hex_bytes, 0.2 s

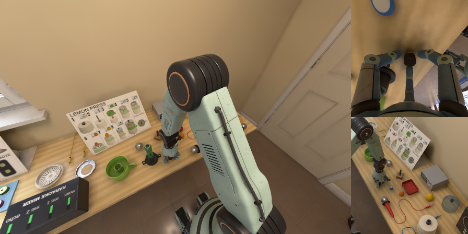R -34 707 327, 0 100 0, 33 0 -94, 41, tips 0 -29 146, 25 14 146, -25 14 146. Base. Camera 734, 0 72 69, 100 0 0

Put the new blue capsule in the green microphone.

80080074D80080080EB48800800800800800800800800800800800800
